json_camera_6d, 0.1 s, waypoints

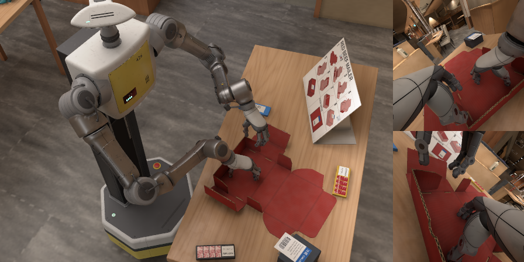R 201 184 1855, 7 62 78, 100 -3 -6, 85, tips 10 -2 134, 25 99 136, 6 100 135, -12 102 132. L 242 37 1850, -2 70 72, -70 -53 49, 54, tips 12 -13 134, 25 -79 136, 6 -88 135, -11 -80 131. Base. Camera 1592, -5 -62 -78
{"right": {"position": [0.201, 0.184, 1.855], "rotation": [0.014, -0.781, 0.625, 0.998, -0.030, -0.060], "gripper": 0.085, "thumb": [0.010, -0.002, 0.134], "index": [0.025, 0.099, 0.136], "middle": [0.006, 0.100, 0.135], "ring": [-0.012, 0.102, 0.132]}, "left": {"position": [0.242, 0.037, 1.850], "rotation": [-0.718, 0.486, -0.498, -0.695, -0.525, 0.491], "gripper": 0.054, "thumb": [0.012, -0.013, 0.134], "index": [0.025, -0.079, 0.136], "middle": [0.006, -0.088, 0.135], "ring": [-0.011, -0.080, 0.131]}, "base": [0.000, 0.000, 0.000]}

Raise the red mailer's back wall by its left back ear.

{"right": {"position": [0.198, 0.194, 1.867], "rotation": [0.014, -0.783, 0.622, 0.998, -0.025, -0.054], "gripper": 0.070, "thumb": [0.010, 0.010, 0.135], "index": [0.025, 0.095, 0.136], "middle": [0.006, 0.099, 0.135], "ring": [-0.012, 0.102, 0.132]}, "left": {"position": [0.267, 0.034, 1.847], "rotation": [-0.781, 0.436, -0.447, -0.624, -0.572, 0.532], "gripper": 0.044, "thumb": [0.013, -0.019, 0.133], "index": [0.024, -0.077, 0.135], "middle": [0.006, -0.086, 0.135], "ring": [-0.012, -0.079, 0.131]}, "base": [0.000, 0.000, 0.000]}
